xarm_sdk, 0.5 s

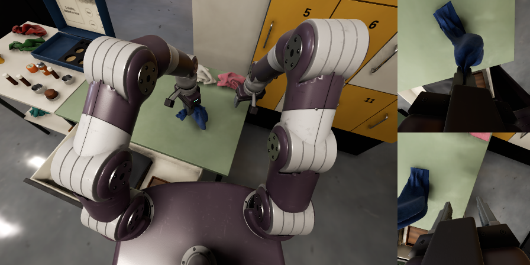R 498 -194 317, 27 0 -96, 13 -99 4, 60. L 447 38 331, 1 0 -100, -77 -64 0, 9. Base. Head 0 60. Camera 9 -1 913, 50 0 -87, 0 -100 0
right.set_servo_cartesian([498.2, -194.5, 316.5, 177.8, -15.3, 8.0])
right.set_gripper_position(542)
left.set_servo_cartesian([446.5, 38.2, 330.6, -179.8, -0.4, -50.2])
left.set_gripper_position(79)
base.move(0.0, 0.0, 0.0)
head.move(-0.1, 60.0)

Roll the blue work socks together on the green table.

right.set_servo_cartesian([498.7, -194.5, 363.2, 177.8, -15.2, 8.0])
left.set_servo_cartesian([446.9, 38.1, 376.9, -179.9, -0.3, -50.2])
left.set_gripper_position(45)
base.move(0.0, 0.1, 0.0)
